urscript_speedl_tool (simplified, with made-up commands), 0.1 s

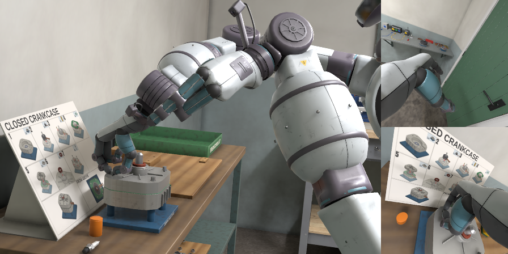R -172 398 1504, 1 100 -2, -83 2 56, 0, tips 23 44 132, 28 69 134, 9 53 90. L -33 149 998, -78 61 13, 14 -4 99, 68, tips 21 2 153, 21 -118 155, 9 -54 93. Base. Camera 1380, 1 17 99, 100 -7 0

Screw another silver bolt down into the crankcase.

right: speedl(in_tool([-0.007, -0.008, 0.001, -0.02, -0.04, 2.03]), a=5)
right: rq_move(255)
right: set_thumb([0.000, 0.010, 0.007])
right: set_index([0.000, 0.000, 0.000])
right: set_middle([0.000, -0.005, -0.014])
left: speedl(in_tool([0.000, 0.000, 0.000, 0.00, 0.00, 0.00]), a=5)
left: rq_move(110)
left: set_thumb([0.000, 0.000, 0.000])
left: set_index([0.000, 0.000, 0.000])
left: set_middle([0.000, 0.000, 0.000])
set_base([0.000, 0.000, 0.00])
